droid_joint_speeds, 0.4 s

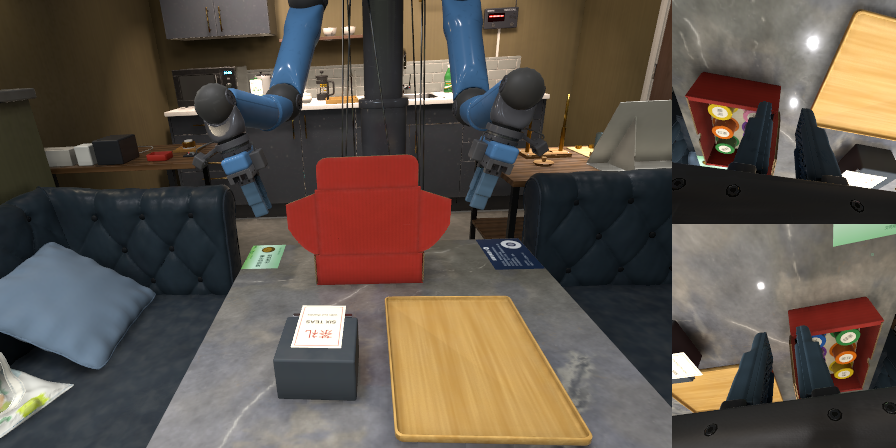R joints 10 37 65 17 -106 -100, 632 -253 942, -2 29 -96, -100 -7 0, 24. L joints 4 28 80 18 -108 -85, 601 189 942, 2 -30 -95, 100 7 0, 24. Torso joints 726. Base. Camera 1431 4 1226, -92 -12 -37, -11 99 -5

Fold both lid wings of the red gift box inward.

[-0.06, -0.05, 0.07, 0.01, 0.00, 0.07, 0.74, -0.08, 0.01, -0.02, -0.04, 0.04, 0.05, 0.74, 0.000, 0.000, 0.000, 0.000]
